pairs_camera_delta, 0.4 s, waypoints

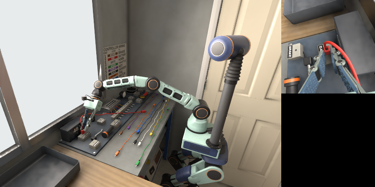R -347 211 993, -27 93 -24, -92 -18 34, 16. Base. Camera 678, 3 -91 -40

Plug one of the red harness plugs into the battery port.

position x=-1 y=+14 z=+6 rotation rx=+0.4 ry=+0.2 rz=-0.3 grip=-16 | base forward=+0 left=+0 turn_left=+0.0
